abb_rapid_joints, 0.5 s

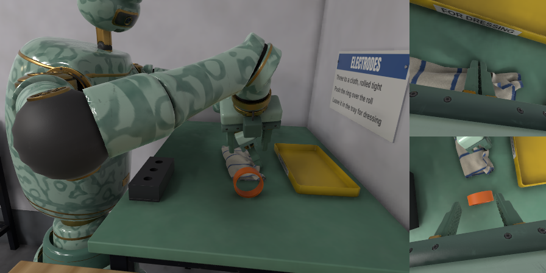R joints 107 60 -78 108 140 -91 -18, 509 -194 993, 7 53 -85, 99 4 11, 60. L joints 103 10 -93 97 93 -106 -56, 564 -12 876, 48 2 -88, 4 -100 0, 2. Torso joints 208. Base. Camera 446 -752 1184, -5 95 -30, 100 6 3
T_ROB_R: MoveAbsJ [107.3,59.7,-78.1,108.2,140.3,-90.7,-17.9], vmax, fine, tool0;
T_ROB_R: g_MoveTo 60.3;
T_ROB_L: MoveAbsJ [102.7,10.4,-92.6,97.3,93.0,-106.1,-55.7], vmax, fine, tool0;
T_ROB_L: g_MoveTo 2.0;
Set_torso [207.8];
Set_base [0.0,0.0,0.0];

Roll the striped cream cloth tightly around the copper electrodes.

T_ROB_L: MoveAbsJ [109.0,11.6,-91.0,102.1,103.5,-110.0,-51.6], vmax, fine, tool0;
T_ROB_L: g_MoveTo 1.8;
Set_base [0.1,0.0,0.0];
